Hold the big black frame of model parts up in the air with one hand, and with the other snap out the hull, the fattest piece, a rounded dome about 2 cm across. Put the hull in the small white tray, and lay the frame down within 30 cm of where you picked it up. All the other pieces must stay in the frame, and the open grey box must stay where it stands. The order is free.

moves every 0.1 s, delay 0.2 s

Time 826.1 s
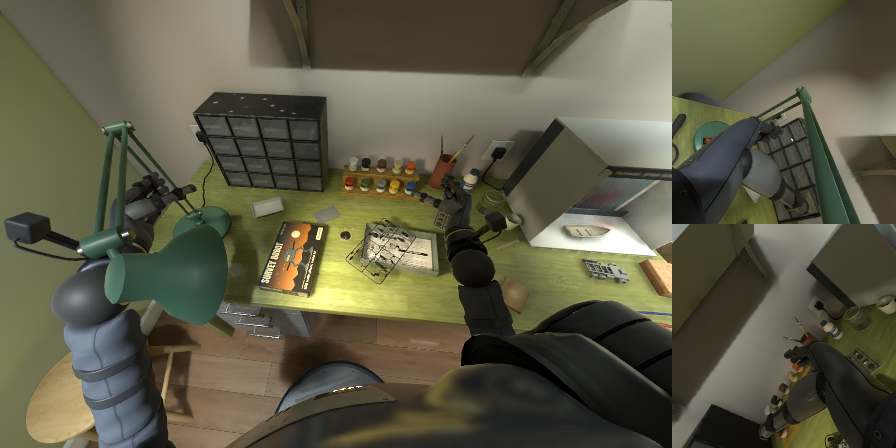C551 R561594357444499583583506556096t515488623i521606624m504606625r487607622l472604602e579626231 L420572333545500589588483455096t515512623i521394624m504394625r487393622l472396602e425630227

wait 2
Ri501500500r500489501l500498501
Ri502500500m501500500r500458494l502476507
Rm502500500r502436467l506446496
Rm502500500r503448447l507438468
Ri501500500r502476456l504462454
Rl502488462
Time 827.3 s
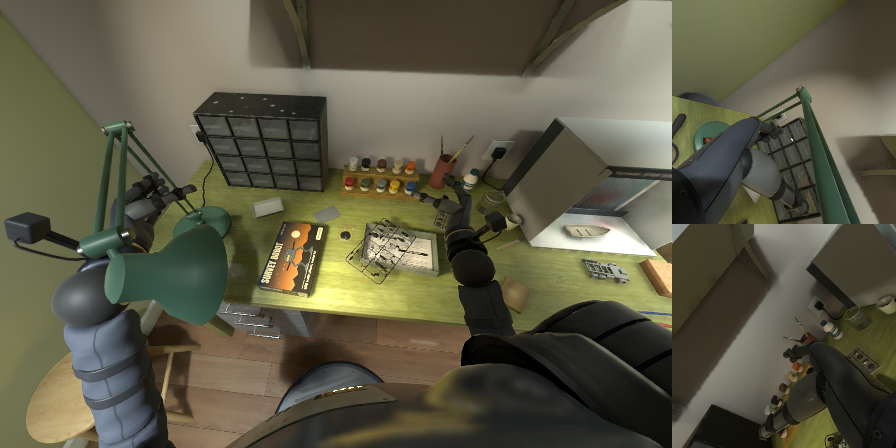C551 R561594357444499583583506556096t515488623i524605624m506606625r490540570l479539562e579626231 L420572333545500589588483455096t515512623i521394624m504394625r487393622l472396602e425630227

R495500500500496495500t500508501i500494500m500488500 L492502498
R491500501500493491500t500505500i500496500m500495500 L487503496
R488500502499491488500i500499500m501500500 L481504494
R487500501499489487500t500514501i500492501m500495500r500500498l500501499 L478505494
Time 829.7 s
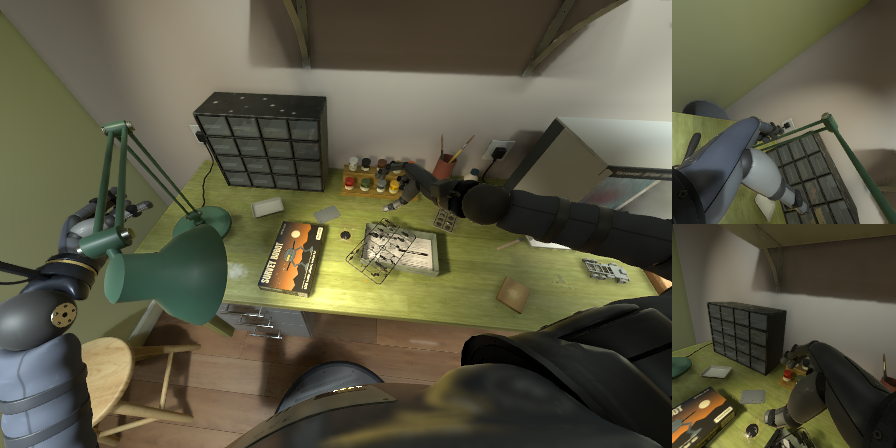C551 R530595353438576521487464592074t515503625i524592626m506591625r490540566l478539560e631559279 L400577327545500589588483455096t515512623i521394624m504394625r487393622l472396602e411625212

R490498488499489486500
R489498487499488486500
R489498487500488486500
R489498488500488486500
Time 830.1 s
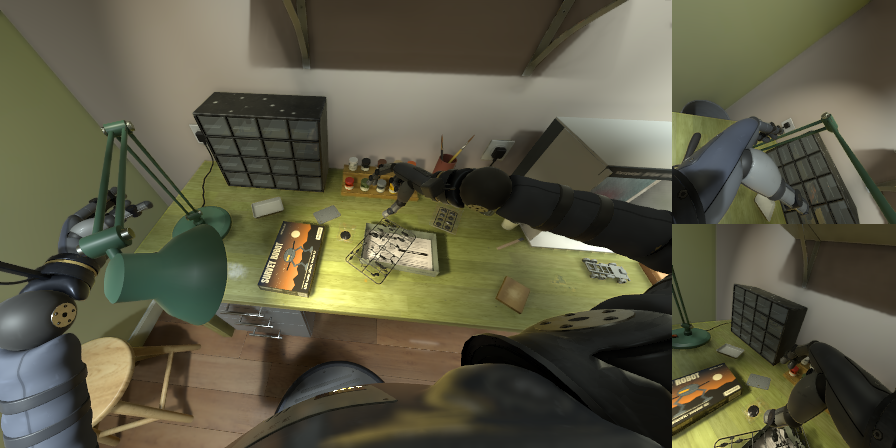C551 R527595348452587512466469589074t515503625i524592626m506591625r490540566l478539560e630562283 L400577327545500589588483455096t515512623i521394624m504394625r487393622l472396602e411625212

R490498489499489486500
R490498489499489486500
R490498488500489486500
R490498488500489486500
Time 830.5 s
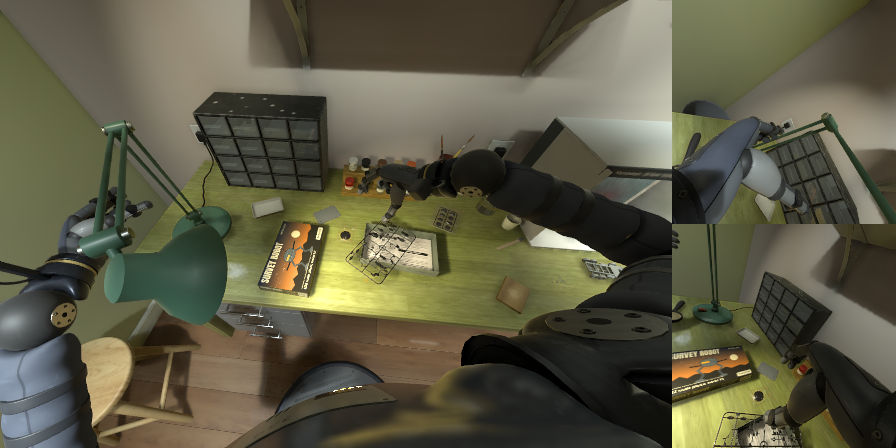C551 R523594343468595505447477582074t515503625i524592626m506591625r490540566l478539560e624571291 L400577327545500589588483455096t515512623i521394624m504394625r487393622l472396602e411625212

R490498488500489487500
R491498489499490488500
R493499492499493491500
R495500495500496494500
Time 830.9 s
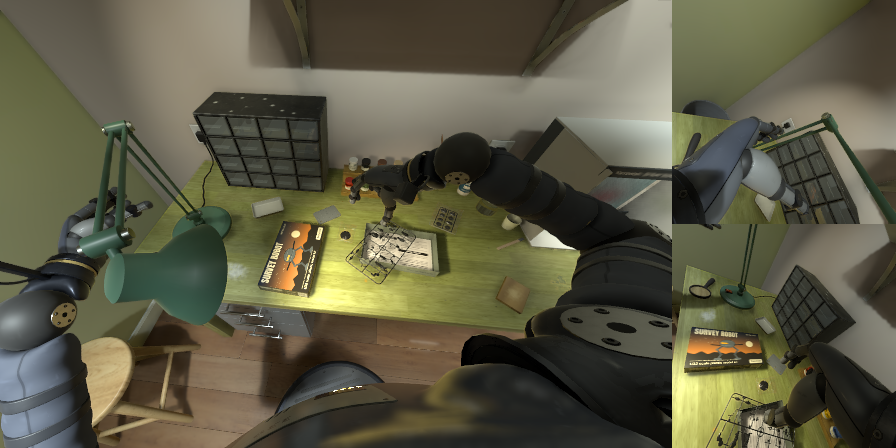C551 R519594337490600501429492570074t515503625i524592626m506591625r490540566l478539560e615576302 L400577327545500589588483455096t515512623i521394624m504394625r487393622l472396602e411625212

R498500497500498497500
hold
hold
hold
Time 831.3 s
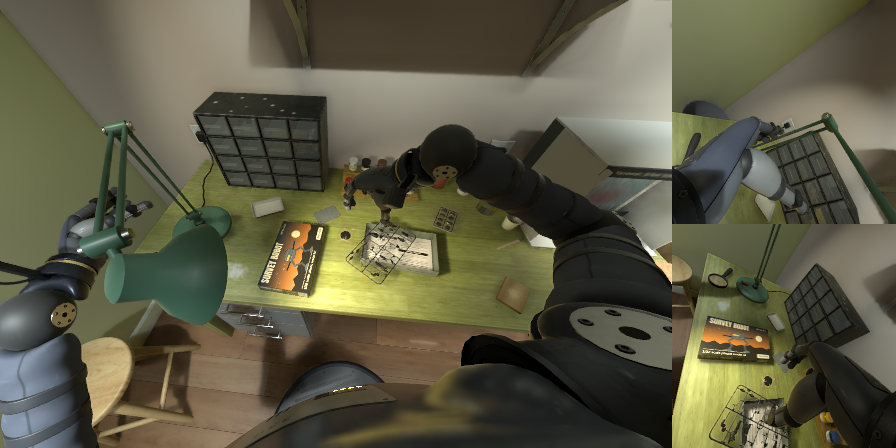C551 R518594334500600500424500565074t515503625i524592626m506591625r490540566l478539560e609577307 L400577327545500589588483455096t515512623i521394624m504394625r487393622l472396602e411625212

R500502500 L500502500
R500506500e500505500 L500506500e501506500
R500512500e500512500 L500513500e500514501
R500518500e500519500 L500518500e499520501
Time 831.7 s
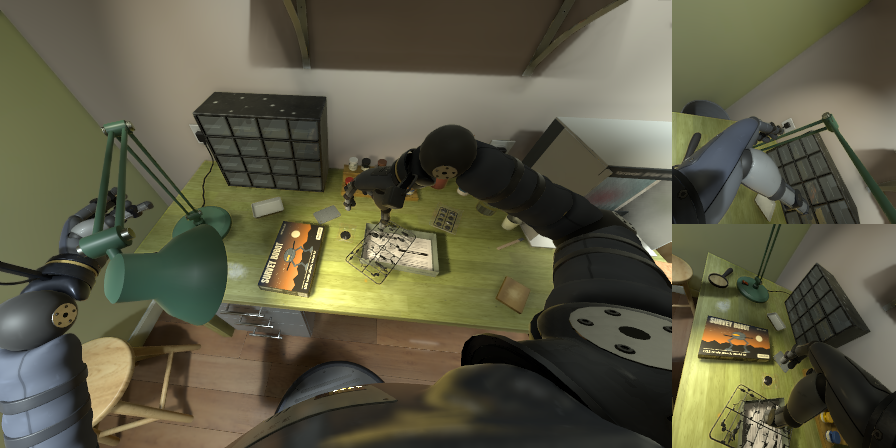C551 R517594334500600500424500565074t515503625i524592626m506591625r490540566l478539560e609577307 L400577327545500589588483455096t515512623i521394624m504394625r487393622l472396602e411625212

R500523500e500522499 L500523500e501522499
R500526500e501523498 L500526500e502522497
R500525500e501522498 L500525500e502521498
R500523500e500521499 L500521500e501521499
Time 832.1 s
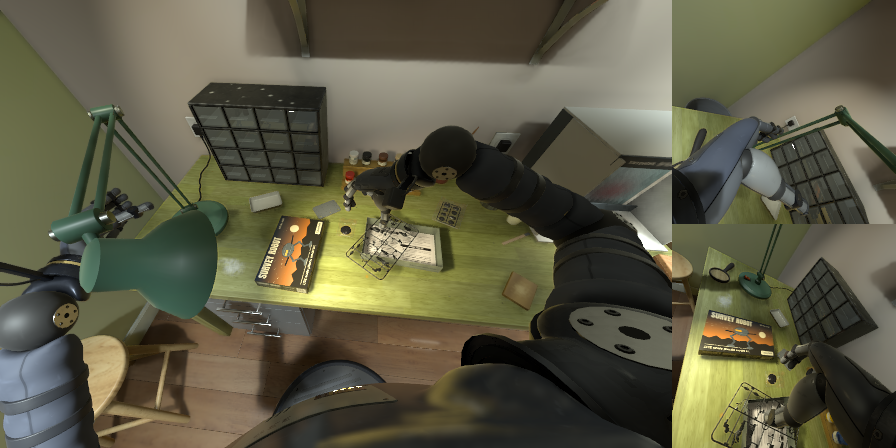C551 R515595335500600500424500565074t515503625i524592626m506591625r490540566l478539560e607576307 L398579328546500589588483455096t515512623i521394624m504394625r487393622l472396602e409624213

R500520500e500520500 L500519500e500520501
R500519500e500520500 L500519500e499520500
R500519500e500520500 L500520500e500520500
R500520499e500520500 L500520500e500520500
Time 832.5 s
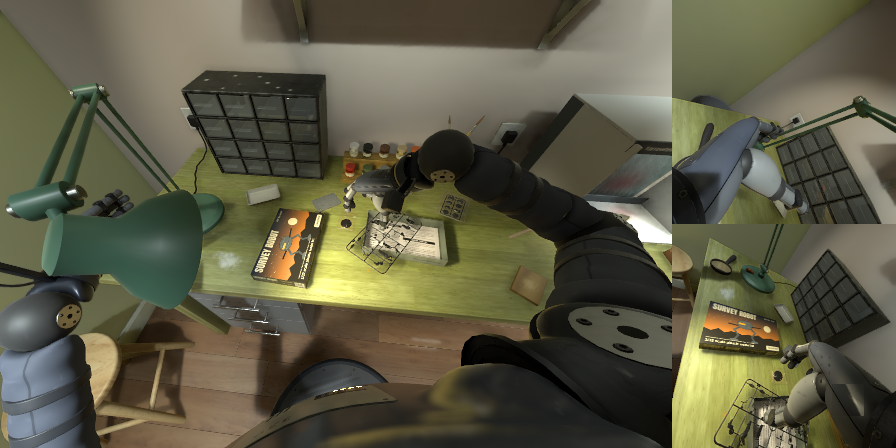C552 R518599332500600500424500565074t515503625i524592626m506591625r490540566l478539560e610579304 L401582325546500589588483455096t515512623i521394624m504394625r487393622l472396602e413627209

R500520500e500520500 L500520500e500520500
R500519500e500520500 L500519500e499520500
R500519500e500520500 L500520500e500520500
R500519500e500520500 L500519500e500520500
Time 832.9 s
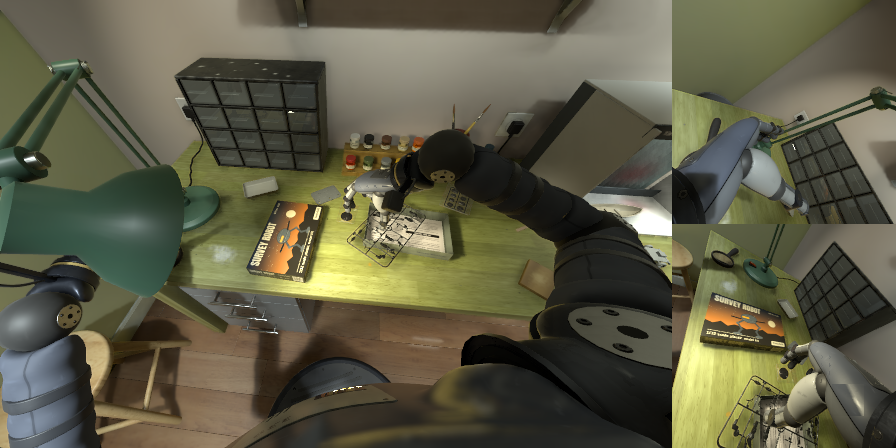C551 R517600331500600500424500565074t515503625i524592626m506591625r490540566l478539560e610581302 L400583324546500589587483455096t515512623i521394624m504394625r487393622l472396602e411628208

R500520500e500519500 L500519500e500520500
R500519500e500519501 L500518500e499520501
R500514500e499518502 L500515500e497520503
R500508500e498513503 L500509500e497514503
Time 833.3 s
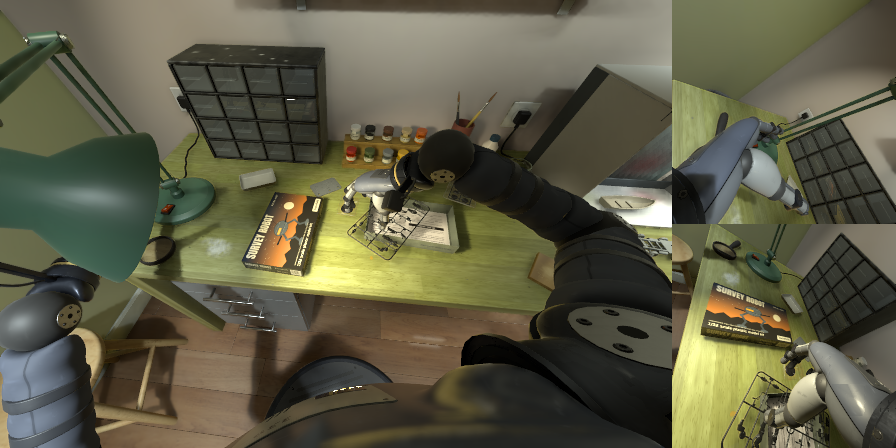C551 R518596334500600500425500566074t515503625i524592626m506591625r490540566l478539560e610577305 L400579329547500588587483454096t515512623i521394624m504394625r487393622l472396602e411624213

hold
hold
L500500499
hold
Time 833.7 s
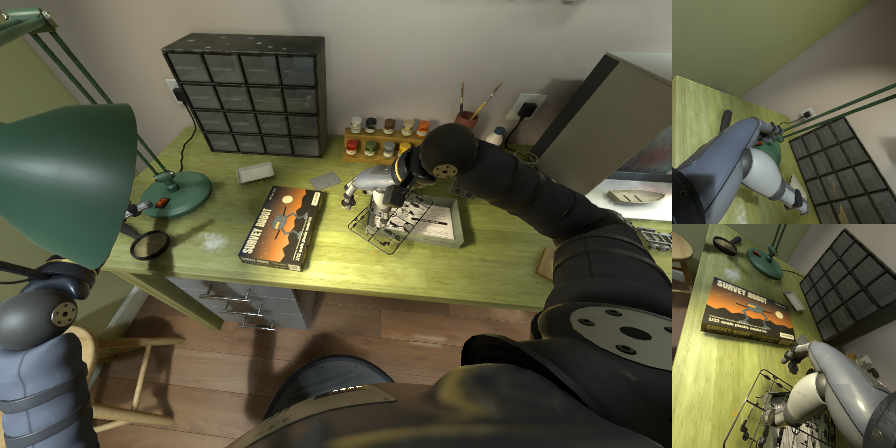C552 R518595334500600500424500565074t515503625i524592626m506591625r490540566l478539560e610578307 L401578328546500589588483455096t515512623i521394624m504394625r487393622l472396602e411626213

hold
R500504499
R500508499
R500513499500499501500
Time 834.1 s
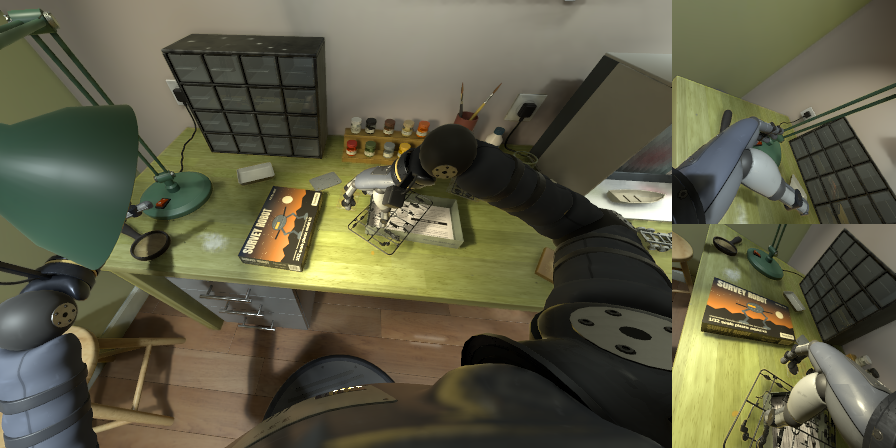C552 R518595335500600500424500565074t515503625i524592626m506591625r490540566l478539560e610578307 L401578328546500589588483455096t515512623i521394624m504394625r487393622l472396602e411626212

R500518498
R500519498501500501500
R499518499501500501500
R499514500
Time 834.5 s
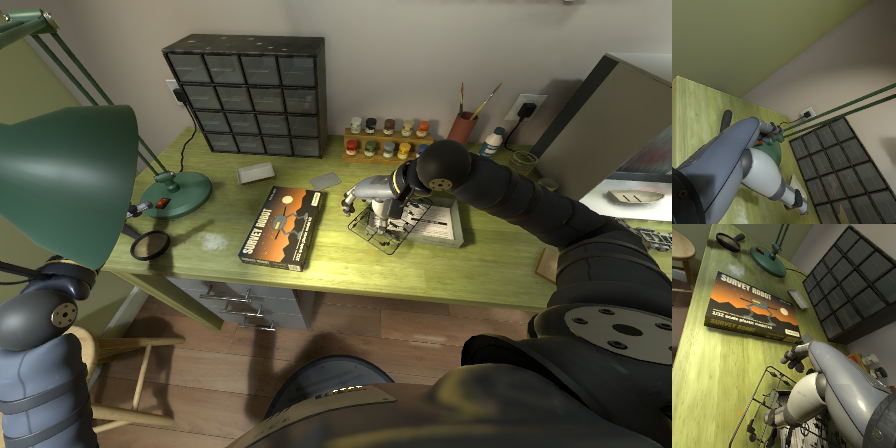C552 R518600334499600500423500564074t515503625i524592626m506591625r490540566l478539560e612580304 L401578328546500589588483455096t515512623i521394624m504394625r487393622l472396602e411626212

R500511500
R500507500
R501504500
R500502500
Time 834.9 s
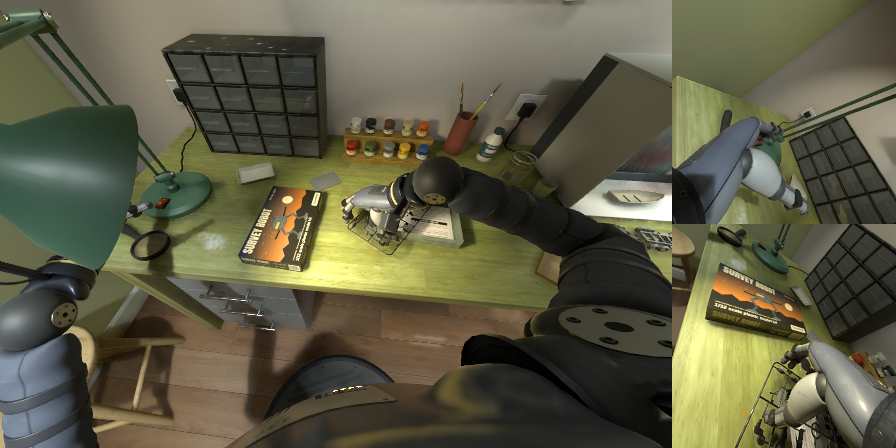C552 R518607334498600501423498564074t515503625i524592626m506591625r490540566l478539560e613582302 L401578328546500589588483455096t515512623i521394624m504394625r487393622l472396602e411626212

hold
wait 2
Rt500503500i500497500m500495500
hold
Ri500497500m500495500
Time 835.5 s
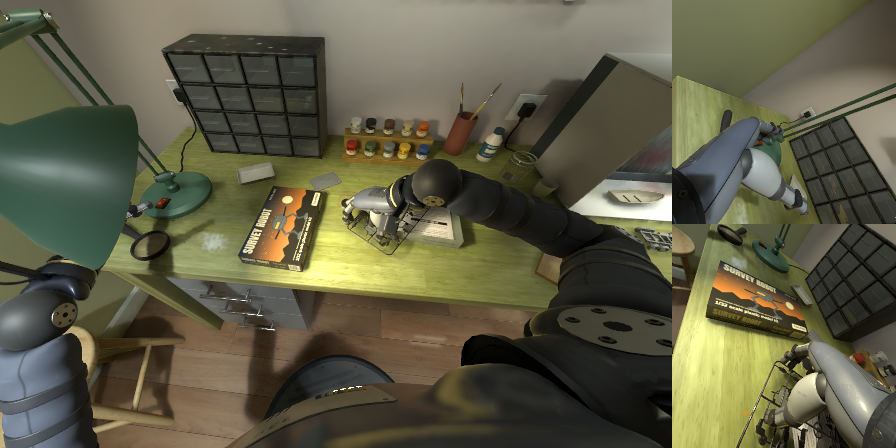C552 R518608334499600501423498564074t515503625i524592626m506591625r490540566l478539560e613582301 L401578328546500589588483455096t515512623i521394624m504394625r487393622l472396602e411626212

Rt500503500i500497500m500495500
Ri500497500m500495500
Rt500503500i500496500m500495500
Rt500498500i500496500m500501500
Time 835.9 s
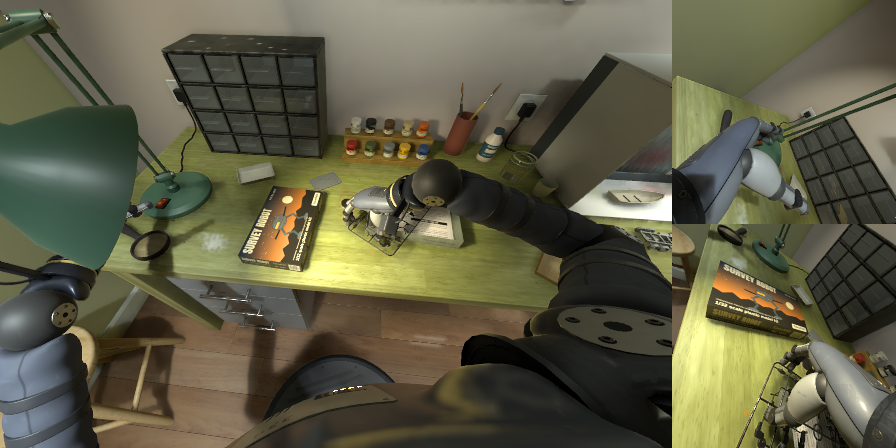C552 R518608334498600501423498564066t515506625i524588626m506586625r490540566l478539560e613582301 L401578328546500589588483455096t515512623i521394624m504394625r487393622l472396602e412626212

Ri500496500m500501500
Ri500496500
Ri500496500
Rt500499500i500496500
